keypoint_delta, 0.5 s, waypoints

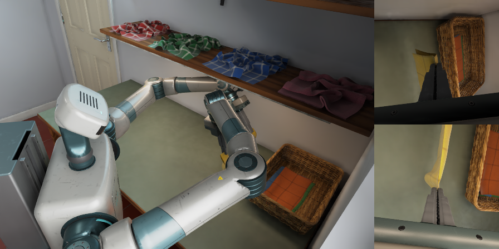R 189 709 814, 27 96 5, 72 -16 -67, 2. L 323 712 964, 53 73 -44, 53 -68 -50, 2. Base. Camera 1647, 2 58 81, 100 -4 0

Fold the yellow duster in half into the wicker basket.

R503501498502499497495500503 L503501498497503502501497498 B500500500
